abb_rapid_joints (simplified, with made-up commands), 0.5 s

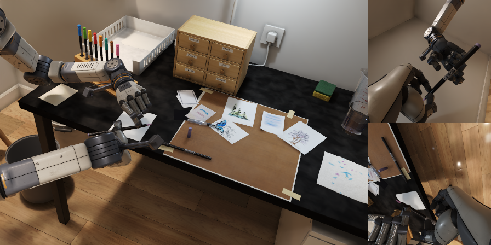R joints 69 1 -72 56 -74 71 -81, 427 195 126, -50 86 -12, 19 -2 -98, 12, tips 17 27 106, 17 66 107, 6 43 75, -10 40 66, -21 39 59. L joints -6 33 19 105 109 -52 -90, 464 235 128, 73 -36 -58, -27 64 -72, 0, tips 18 -35 106, 19 -54 107, 6 -45 63, -10 -42 56, -22 -41 51. Torso joints 481. Camera 757 -354 712, -22 73 -64, 92 37 11
T_ROB_R: MoveAbsJ [69.1,0.7,-72.1,55.7,-74.2,71.0,-80.6], v10, fine, tool0;
T_ROB_R: g_MoveTo 12.5;
T_ROB_R: Set_thumb [16.9,27.4,106.4];
T_ROB_R: Set_index [17.5,66.3,107.5];
T_ROB_R: Set_middle [6.3,43.5,74.7];
T_ROB_R: Set_ring [-9.7,40.2,66.5];
T_ROB_R: Set_little [-21.0,39.1,59.2];
T_ROB_L: MoveAbsJ [-6.4,32.7,19.0,104.7,109.1,-52.4,-89.6], v10, fine, tool0;
T_ROB_L: g_MoveTo 0.0;
T_ROB_L: Set_thumb [17.8,-35.0,106.4];
T_ROB_L: Set_index [18.8,-54.2,107.5];
T_ROB_L: Set_middle [6.4,-45.0,63.0];
T_ROB_L: Set_ring [-9.9,-42.0,56.3];
T_ROB_L: Set_little [-21.6,-41.4,51.2];
Set_torso [481.0];

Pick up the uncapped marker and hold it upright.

T_ROB_R: MoveAbsJ [68.0,-0.7,-73.7,58.7,-75.8,68.2,-76.7], v60, fine, tool0;
T_ROB_R: g_MoveTo 12.7;
T_ROB_R: Set_thumb [16.9,26.6,107.1];
T_ROB_R: Set_index [17.2,66.1,107.7];
T_ROB_R: Set_middle [6.0,43.5,75.1];
T_ROB_R: Set_ring [-9.7,40.3,66.6];
T_ROB_R: Set_little [-20.7,39.1,59.1];
T_ROB_L: Set_thumb [18.1,-41.3,103.8];
T_ROB_L: Set_index [19.8,-48.8,104.8];
T_ROB_L: Set_middle [6.5,-44.3,62.7];
T_ROB_L: Set_ring [-10.4,-41.6,56.8];
T_ROB_L: Set_little [-21.0,-40.5,51.9];
